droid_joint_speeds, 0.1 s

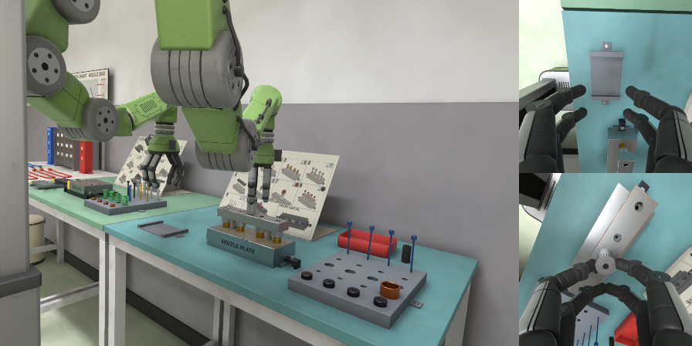R joints -26 15 26 75 113 156 104, 505 8 124, 0 0 -100, 82 57 0, 21, tips 18 -18 146, 18 19 146, -18 5 141, -18 -6 141. L joints 21 -25 74 62 123 143 -78, 433 335 128, 0 0 -100, 100 0 0, 54, tips 18 35 147, 18 -35 147, -18 -35 147, -18 35 146. Torso joints 833. Base. Camera -197 -546 299, 78 62 -12, 63 -78 6

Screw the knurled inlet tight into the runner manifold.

[-0.03, 0.01, -0.27, 0.39, -0.37, 0.40, 1.79, 0.95, 0.000, 0.000, 0.000, 0.000, 0.000, 0.000, 0.000, 0.000, 0.000, 0.000, 0.000, 0.000, 0.00, 0.00, 0.00, 0.00, 0.00, 0.00, 0.00, 0.57, 0.000, 0.000, 0.000, 0.000, 0.000, 0.000, 0.000, 0.000, 0.000, 0.000, 0.000, 0.000, 0.000, 0.000, 0.000, 0.00]
